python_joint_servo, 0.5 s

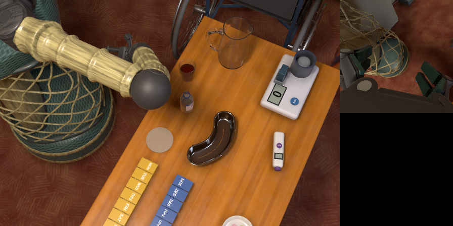R joints 107 50 26 133 -58 -23 144, 364 -149 700, -35 55 -76, 83 -18 -52, 112. Torso joints 605. Camera 325 -1213 2389, 9 40 -91, 95 -30 -4
arm.servo_j([1.859, 0.873, 0.451, 2.316, -1.014, -0.405, 2.522])
arm.gripper.move(0.112)
torso.move(0.605)

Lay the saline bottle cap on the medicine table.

arm.servo_j([1.764, 0.603, 0.221, 2.317, -0.801, 0.104, 2.566])
torso.move(0.604)
